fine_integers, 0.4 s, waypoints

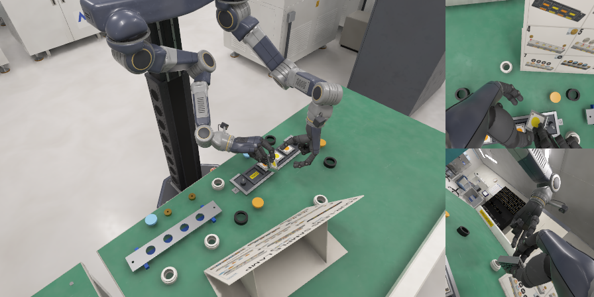R 475 8 141, 65 29 -70, 52 51 69, 12, tips 15 34 124, 23 61 125, 6 61 125, -10 43 56, -22 42 51. L 534 53 177, -52 -51 -69, -71 -19 68, 61, tips 15 -9 124, 24 -85 125, 6 -85 126, -10 -40 66, -21 -40 59. Base. Camera 891 -544 906, -53 45 -72, 67 75 -3
47485,796,14106,10864,22599,7971,1167,1537,3411,12413,2349,6078,12537,580,6079,12495,-1008,4282,5582,-2205,4212,5065,53424,5295,17693,19505,-12864,-2185,6061,1526,-900,12445,2374,-8456,12518,616,-8466,12566,-1011,-3987,6599,-2112,-3959,5916,0,0,0

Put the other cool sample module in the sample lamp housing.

48810,-394,14055,11127,20891,6561,0,1787,5418,11707,2229,5012,12121,533,5216,12042,-1039,4221,5609,-2168,4213,5055,54855,3001,17287,20809,-10819,-3207,6065,1532,-877,12444,2376,-8390,12518,617,-8538,12547,-1022,-4005,6558,-2081,-3963,5919,11,2,2
